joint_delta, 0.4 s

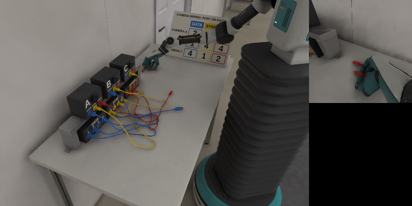R joints 13 36 65 61 -40 9, 520 -470 -3, 23 46 -86, 90 -44 0, 2, tips 18 34 106, 18 60 108, 6 43 74, -10 40 66, -21 39 60. Torso joints 452. Base. Camera 720 769 722, -15 -77 -62, -98 18 1

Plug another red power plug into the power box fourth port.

R500499498501500499498t500503497i501495497m500500497r500500497l501500497 B500500500
